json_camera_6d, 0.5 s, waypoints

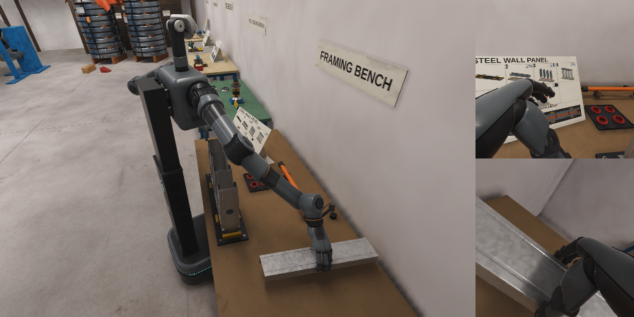R 328 386 968, 3 82 58, 17 56 -81, 85, tips 17 -3 124, 28 99 126, 6 97 125, -17 97 121. L -144 -149 1587, 42 91 -5, -89 40 -22, 96, tips 17 18 119, 30 -111 121, 6 -112 122, -18 -112 118. Base. Camera 984, -3 -82 -57
{"right": {"position": [0.328, 0.386, 0.968], "rotation": [0.985, -0.124, 0.122, 0.171, 0.564, -0.808], "gripper": 0.085, "thumb": [0.017, -0.003, 0.124], "index": [0.028, 0.099, 0.126], "middle": [0.006, 0.097, 0.125], "ring": [-0.017, 0.097, 0.121]}, "left": {"position": [-0.144, -0.149, 1.587], "rotation": [0.175, -0.138, -0.975, -0.891, 0.398, -0.217], "gripper": 0.096, "thumb": [0.017, 0.018, 0.119], "index": [0.030, -0.111, 0.121], "middle": [0.006, -0.112, 0.122], "ring": [-0.018, -0.112, 0.118]}, "base": [0.000, 0.000, 0.000]}

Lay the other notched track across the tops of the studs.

{"right": {"position": [0.326, 0.385, 0.966], "rotation": [0.986, -0.117, 0.117, 0.163, 0.564, -0.810], "gripper": 0.070, "thumb": [0.020, 0.044, 0.120], "index": [0.027, 0.076, 0.128], "middle": [0.006, 0.082, 0.124], "ring": [-0.017, 0.089, 0.122]}, "left": {"position": [-0.144, -0.148, 1.587], "rotation": [0.175, -0.138, -0.975, -0.891, 0.399, -0.216], "gripper": 0.096, "thumb": [0.017, 0.017, 0.119], "index": [0.029, -0.111, 0.121], "middle": [0.006, -0.112, 0.122], "ring": [-0.018, -0.111, 0.118]}, "base": [-0.069, 0.004, -0.135]}
